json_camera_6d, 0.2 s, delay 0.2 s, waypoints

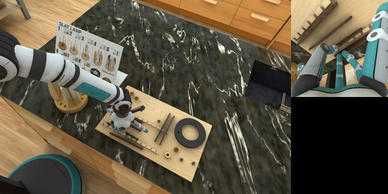R -111 148 952, -8 56 83, -47 71 -52, 12, tips 0 -14 146, 111 -36 131, 9 12 146, -8 11 146, -113 -37 129. Base. Camera 954, 7 -55 -83
{"arm": {"position": [-0.111, 0.148, 0.952], "rotation": [0.877, 0.433, -0.209, -0.474, 0.710, -0.521], "gripper": 0.012, "thumb": [0.000, -0.014, 0.146], "index": [0.111, -0.036, 0.131], "middle": [0.009, 0.012, 0.146], "ring": [-0.008, 0.011, 0.146], "little": [-0.113, -0.037, 0.129]}, "base": [0.000, 0.000, 0.000]}

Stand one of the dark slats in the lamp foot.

{"arm": {"position": [-0.111, 0.151, 0.958], "rotation": [0.878, 0.430, -0.209, -0.472, 0.709, -0.524], "gripper": 0.012, "thumb": [0.000, -0.014, 0.146], "index": [0.114, -0.037, 0.128], "middle": [0.008, 0.011, 0.146], "ring": [-0.008, 0.011, 0.146], "little": [-0.112, -0.037, 0.130]}, "base": [0.000, 0.000, 0.000]}
